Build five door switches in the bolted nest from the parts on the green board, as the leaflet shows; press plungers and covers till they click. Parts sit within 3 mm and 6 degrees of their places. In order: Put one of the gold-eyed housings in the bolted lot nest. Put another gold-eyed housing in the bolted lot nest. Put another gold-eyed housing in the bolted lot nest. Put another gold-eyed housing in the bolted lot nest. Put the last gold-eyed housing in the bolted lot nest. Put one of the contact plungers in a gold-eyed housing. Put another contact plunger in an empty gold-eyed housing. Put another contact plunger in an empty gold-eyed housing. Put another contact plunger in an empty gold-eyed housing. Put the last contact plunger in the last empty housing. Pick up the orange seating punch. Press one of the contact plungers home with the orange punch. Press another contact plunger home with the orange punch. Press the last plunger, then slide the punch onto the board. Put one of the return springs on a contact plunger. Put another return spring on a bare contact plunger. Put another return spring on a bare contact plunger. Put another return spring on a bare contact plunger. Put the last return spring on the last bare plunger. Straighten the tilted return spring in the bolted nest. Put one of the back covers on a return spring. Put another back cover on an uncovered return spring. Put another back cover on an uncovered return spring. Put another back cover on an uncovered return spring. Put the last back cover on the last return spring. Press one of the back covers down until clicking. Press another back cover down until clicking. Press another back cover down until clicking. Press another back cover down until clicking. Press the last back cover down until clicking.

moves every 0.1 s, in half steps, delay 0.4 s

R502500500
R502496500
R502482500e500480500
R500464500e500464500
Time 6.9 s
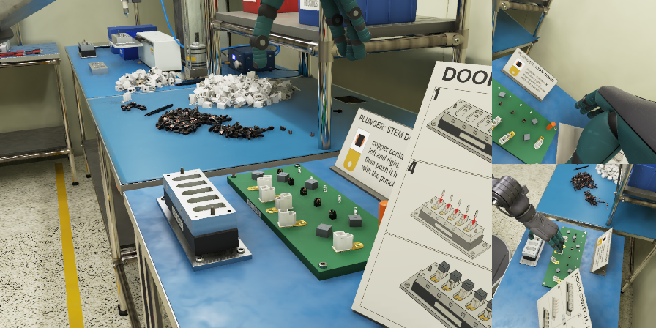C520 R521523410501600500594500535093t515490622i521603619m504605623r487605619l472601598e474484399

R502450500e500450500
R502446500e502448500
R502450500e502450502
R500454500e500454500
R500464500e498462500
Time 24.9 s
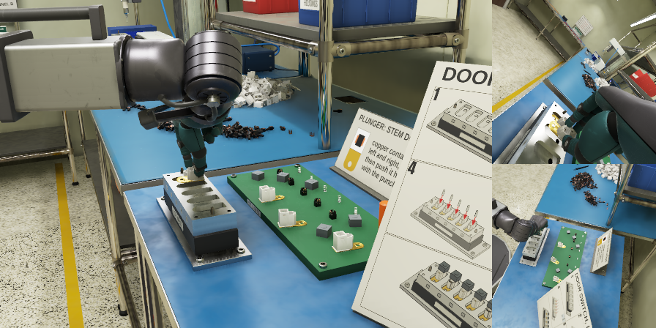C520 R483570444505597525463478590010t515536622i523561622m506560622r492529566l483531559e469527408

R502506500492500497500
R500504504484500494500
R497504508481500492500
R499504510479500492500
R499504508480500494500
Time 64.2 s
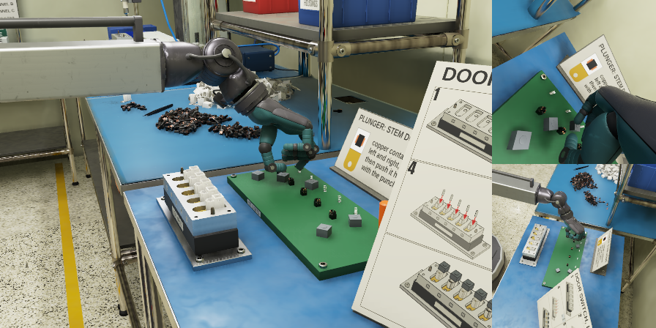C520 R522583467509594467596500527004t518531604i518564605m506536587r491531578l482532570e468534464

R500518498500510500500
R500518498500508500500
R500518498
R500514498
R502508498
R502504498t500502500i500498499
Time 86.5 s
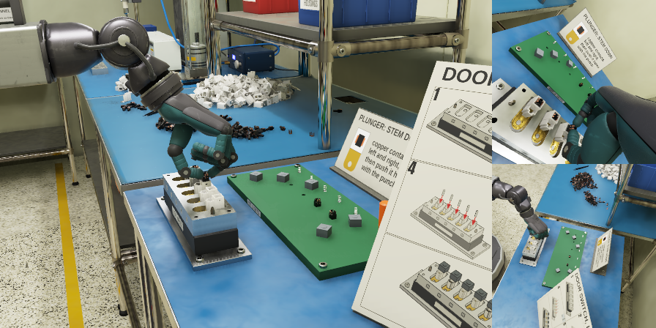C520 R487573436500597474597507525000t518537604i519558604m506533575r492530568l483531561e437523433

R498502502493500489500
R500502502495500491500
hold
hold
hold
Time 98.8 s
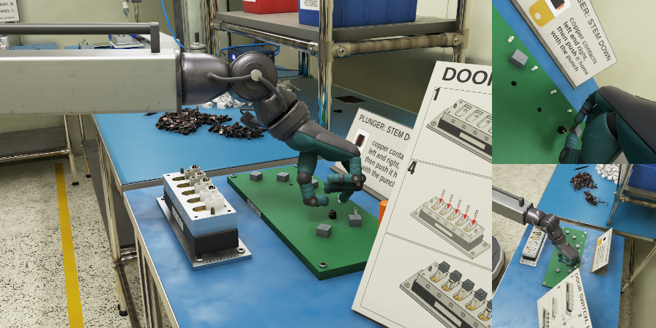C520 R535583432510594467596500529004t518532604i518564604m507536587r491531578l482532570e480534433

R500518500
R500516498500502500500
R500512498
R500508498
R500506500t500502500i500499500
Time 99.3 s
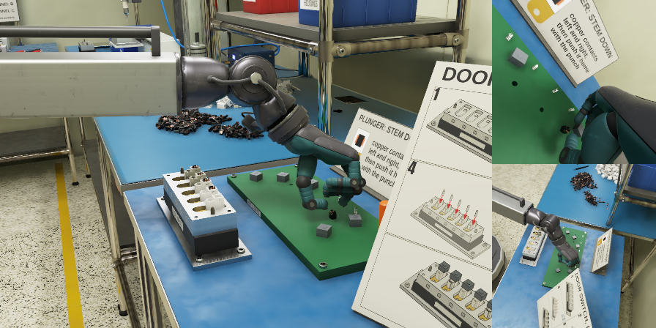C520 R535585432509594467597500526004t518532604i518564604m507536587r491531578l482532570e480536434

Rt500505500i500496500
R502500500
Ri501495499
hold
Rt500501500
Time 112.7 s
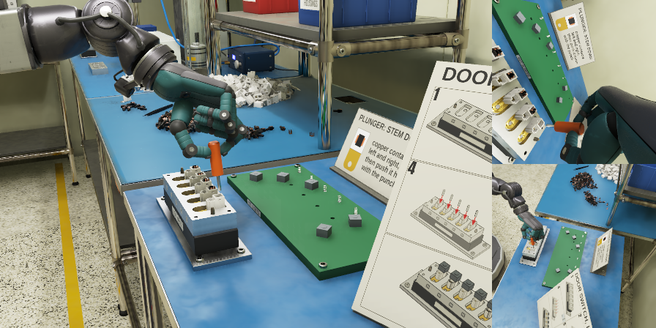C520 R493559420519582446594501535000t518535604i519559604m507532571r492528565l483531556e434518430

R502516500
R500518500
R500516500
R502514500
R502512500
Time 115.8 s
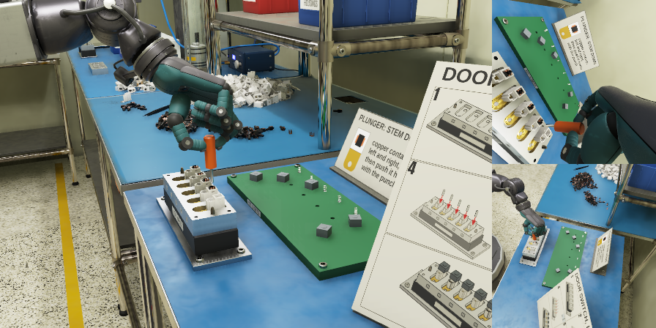C520 R490559426515585450594505535000t518535604i519560604m507532571r492528565l483531556e435516433

hold
R500506498500500498500
R500512498500500496500
R502514500
R502510500
R504506498
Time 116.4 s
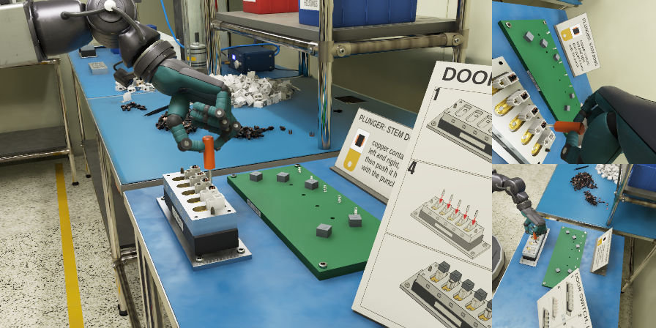C520 R490559427515585450594505535000t518535604i519560604m507532571r492528565l483531556e434516434

R504502496
R498500500
R491500505
R497500506
R506500505
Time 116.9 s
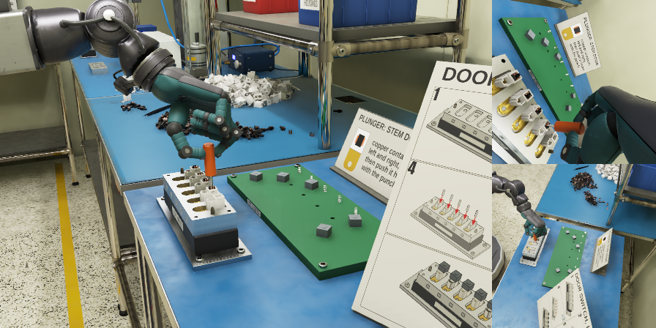C520 R490562427516585450594503535000t518535604i519560604m507532571r492528565l483531556e433519434

R504500496
R499502490
R499500494
R504500502
hold
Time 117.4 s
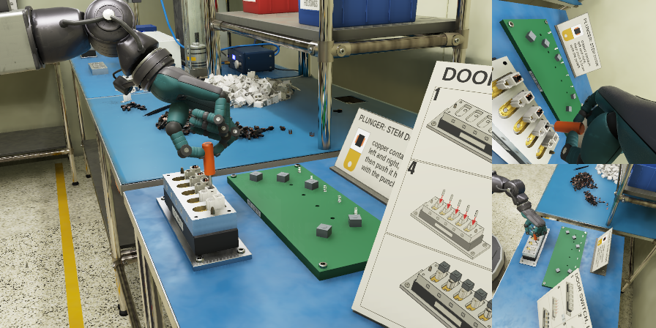C520 R490562428516585450594503535000t518535604i519560604m507532571r492528565l483531556e433519435

hold
hold
R500506500
R500512500
R500512500
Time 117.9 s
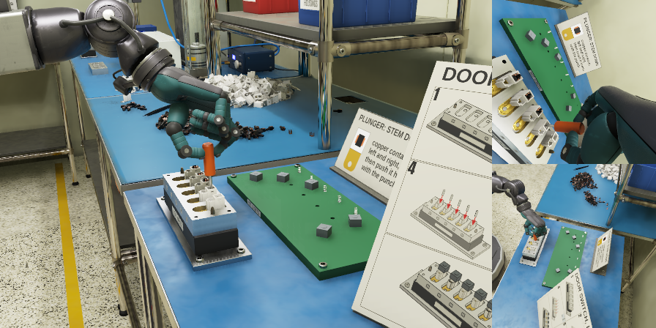C520 R490562427516585450594503535000t518535604i519560604m507532571r492528565l483531556e433519434

R502510500
R502506500
hold
hold
R502510498
R502518498
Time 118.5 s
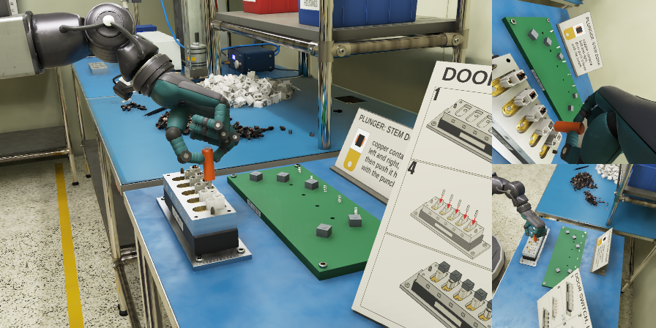C520 R490564427516585450594503535000t518535604i519560604m507532571r492528565l483531556e433521434

R502516498
R502514498
R502514498
hold
hold
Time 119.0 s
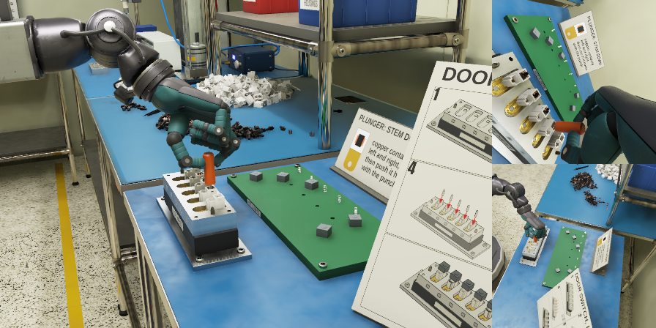C520 R490566427516585450594503535000t517535604i519560604m507532571r492528565l483531556e433522434

R502498498
R502486498
R502478498
R500472498
R500476498
R502480502
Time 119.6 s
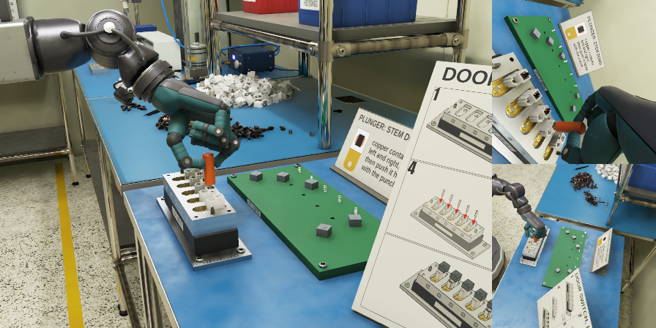C520 R490566427516585450594503535000t517535604i519560604m507532571r492528565l483531556e433522434

R499484512
R494488524
R489496531
R489502533
R494506526
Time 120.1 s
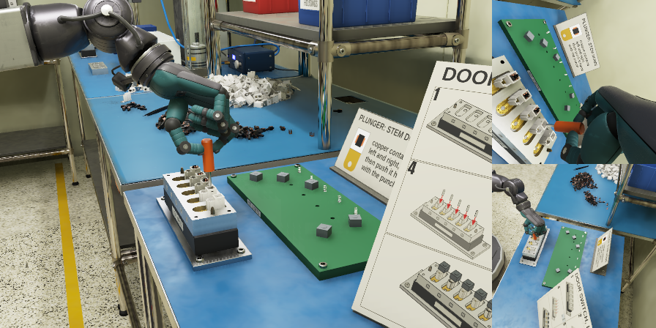C520 R490560427516585450594503535000t518535604i519560604m507532571r492528565l483531556e433517434

R496506516
hold
R502502500
hold
Rt501513492m500500499r500501498
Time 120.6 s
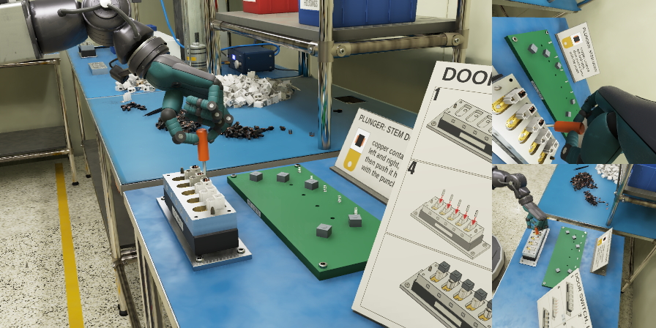C520 R487559434516585450594503535000t518535604i519560604m507532571r492528565l483531556e431516440

hold
hold
R502508500498500500500
R502514498
R502514498498500498500
R502510498
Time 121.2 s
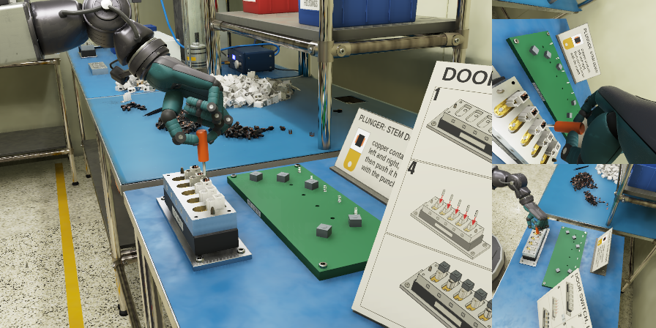C520 R487559435516585450594503535000t518535604i519560604m507532570r492529564l483531556e431517441

R504506498
R504502496
R498500498
R492500503
R497500506
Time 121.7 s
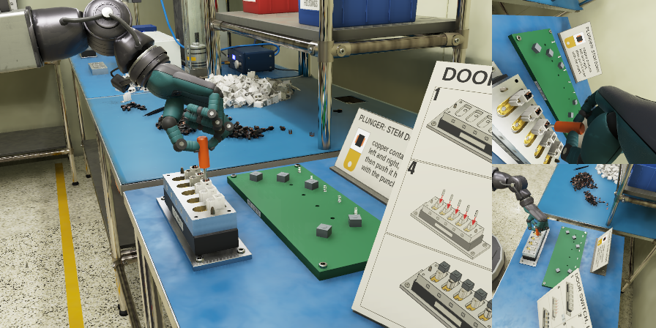C520 R487562435517584449594502535000t518535604i519560604m507532570r492529564l483531556e431519441

R506502505
R504502496
R499500490
R499500494
R504500502
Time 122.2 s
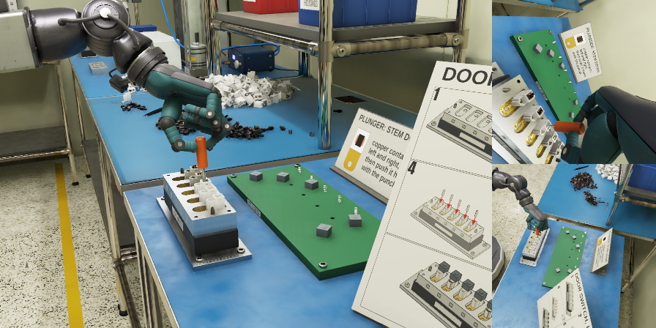C520 R487562435517584449594502535000t518535604i519560604m507532570r492529564l483531556e430519441

hold
hold
hold
R502506498
R502510498
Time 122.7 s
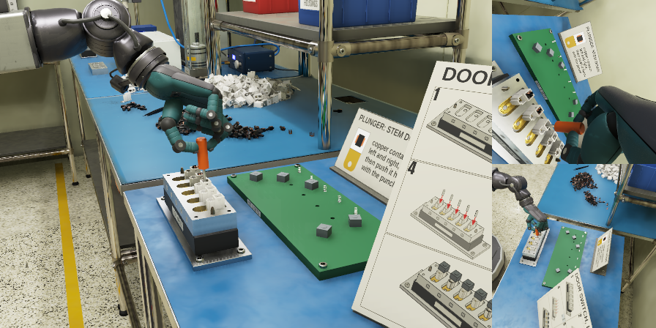C520 R487562435517584449594502535000t518535604i519560604m507532570r492529564l483531556e430520441

R502512498
R502512498
hold
hold
hold
R500500500
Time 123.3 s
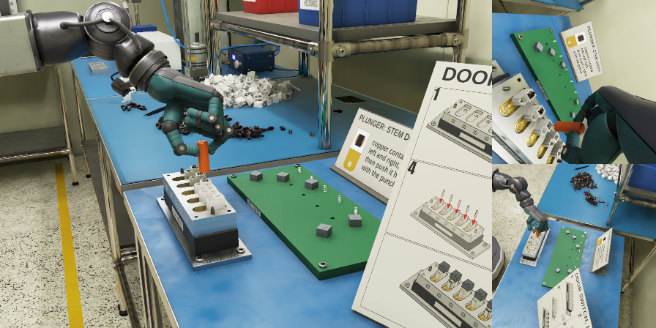C520 R487564435517584449594502535000t518535604i519560604m507532570r492529564l483531556e430521441

hold
R502502500
R502510498
R502516498
R502516498
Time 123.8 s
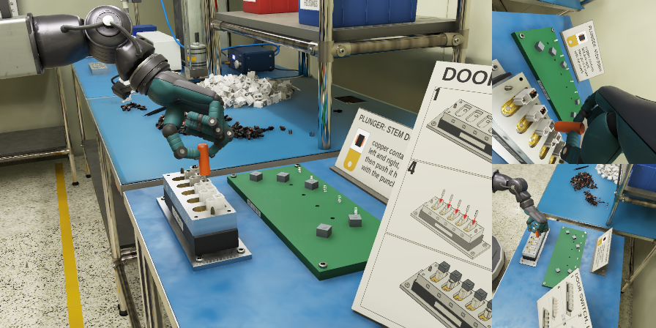C520 R487564435517584449594502535000t518535604i519560604m507532570r492529564l483531556e430522441

R502516498
hold
hold
R502500498
R502486498
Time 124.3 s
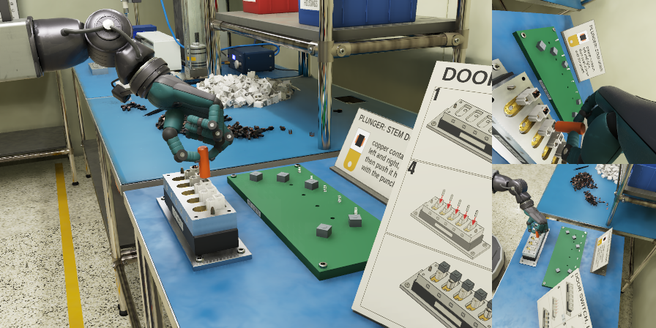C520 R487566435517584449594502535000t517535603i519560604m507532570r492529564l483531556e431523441

R502478498
R502472498
R502476498
R502480502
R497484512
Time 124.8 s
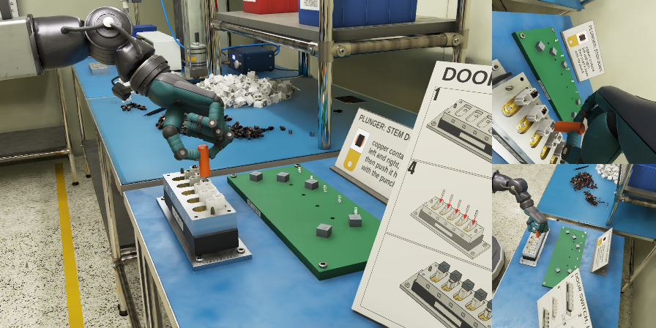C520 R487564434517584449594502535000t517535604i519560604m507532570r492529564l483531556e431522440

R492488523
R489496531
R489502533
R492506525
R496506516
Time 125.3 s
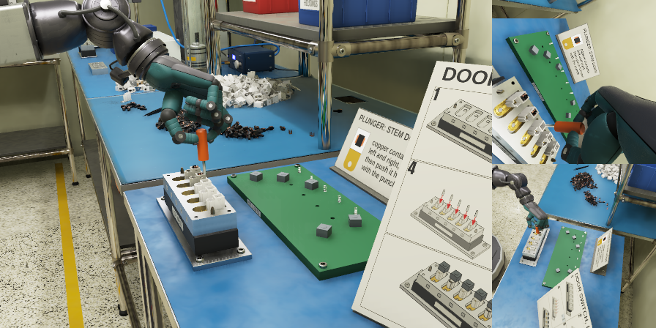C520 R487559436517584449594502535000t517535604i519560604m507532570r492529564l483531556e430517441

hold
R502502500
hold
hold
R502508498502500502500
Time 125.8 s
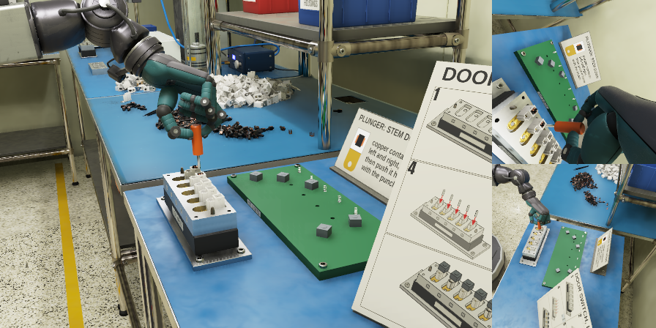C520 R484559442517584449594502535000t517535604i519560604m507532570r492529564l483531556e428517447

R502514498
R504514498
R502510498
R504506496
hold
R498502500
R492500503
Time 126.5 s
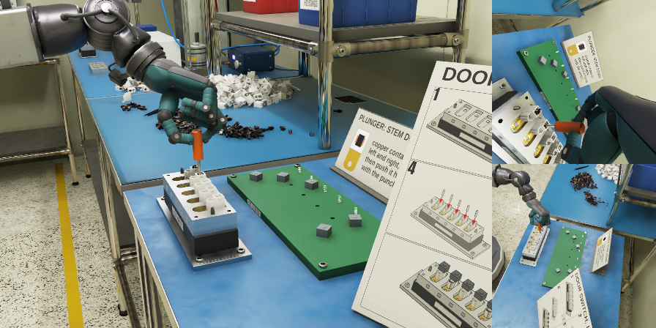C520 R485561442516585449594503535000t517535604i519560604m507532570r492529564l483531556e429519447

R495500506
R506500505
R506502497
R499500490
R499500494
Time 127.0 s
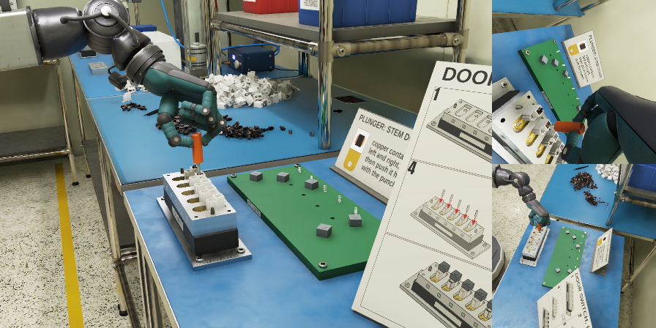C520 R484562442516585449594503535000t517535604i519560604m507532570r492529564l483531556e428519446

R502500500
hold
R504500502
hold
R502500500
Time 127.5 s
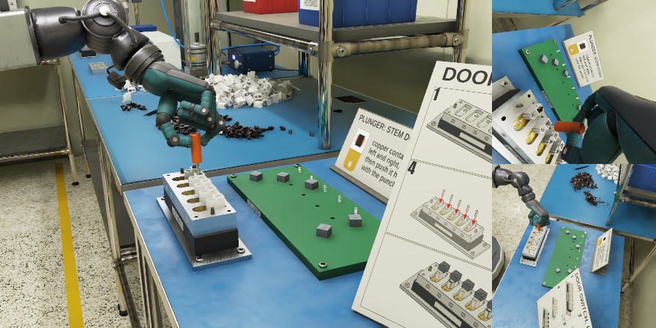C520 R484562442516585449594503535000t517535604i519560604m507532570r492529564l483531556e428519446

R500502498
R500506498
R502510498
R502512498
R502512498
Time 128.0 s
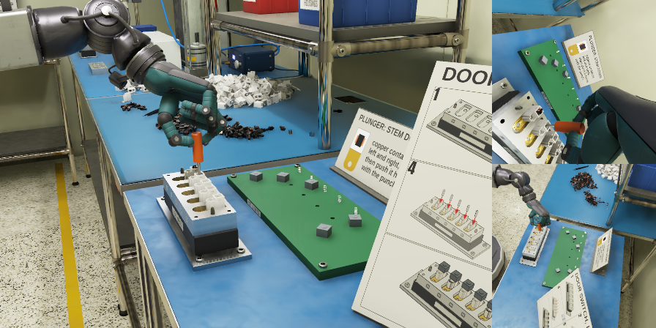C520 R484562442516585449594503535000t517535604i519560604m507532570r492529564l483531556e429519447

hold
hold
hold
R502510500
R502518498
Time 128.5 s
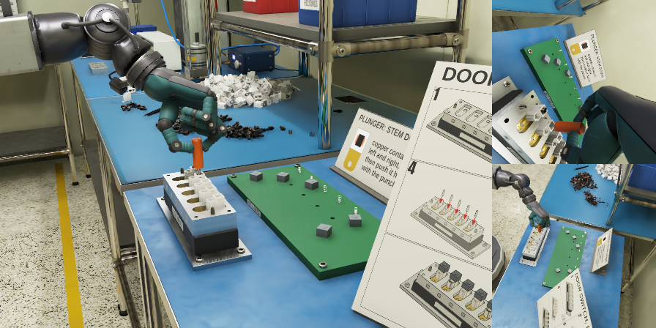C520 R484565442516585449594503535000t517535604i519560604m507532570r492529564l483531556e428521446

R502516498
R502516498
hold
hold
hold
R502500496
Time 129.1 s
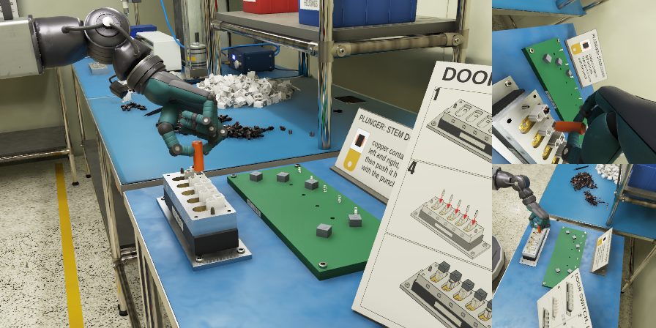C520 R484566442517585449594503535000t517535603i519560604m507532570r492529564l483531556e429523446

R502486496
R502478498
R500472500
R500476500
R500480500
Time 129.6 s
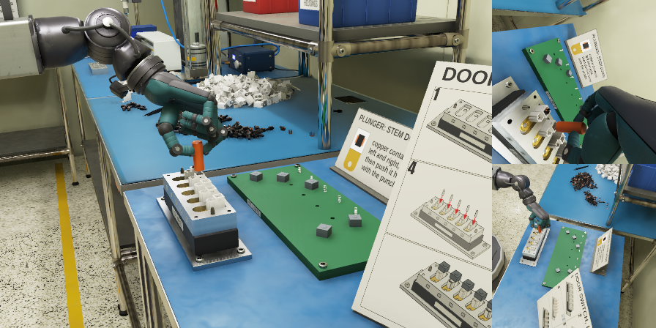C520 R484566442516585450594503535000t517535604i519560604m507532570r492529564l483531556e429522446

R497484510
R494490522
R491496531
R491502533
R492504523
